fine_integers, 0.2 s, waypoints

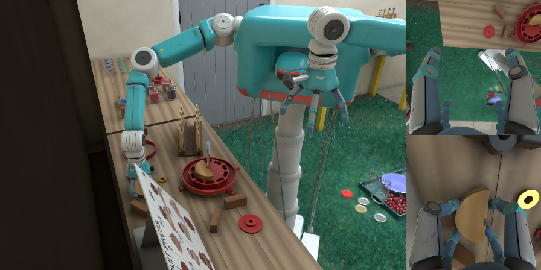R 445 -465 836, 0 1 -100, 6 100 1, 59, tips 0 -37 123, 36 0 123, 0 35 122, -38 0 123. L 480 96 1261, 0 0 -100, 0 -100 0, 126, tips 0 73 123, 73 0 123, 0 -73 123, -73 0 123. Base. Camera 1242 116 1664, -78 -32 -53, -36 93 -3
44514,-46489,83640,-929,-31395,-90,5917,0,-3718,12280,3569,0,12253,0,3539,12243,-3771,0,12287,48025,9580,126095,31414,3,-41,12610,0,7273,12312,7279,0,12309,0,-7277,12309,-7280,0,12308,0,0,0

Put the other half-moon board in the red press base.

44493,-46506,87741,-796,-31381,-118,4417,0,-2457,11948,1889,0,11753,0,1840,11739,-1741,0,11747,47954,9587,126123,31409,1,-26,12610,0,7273,12312,7279,0,12308,0,-7277,12309,-7280,0,12308,16,-4,0
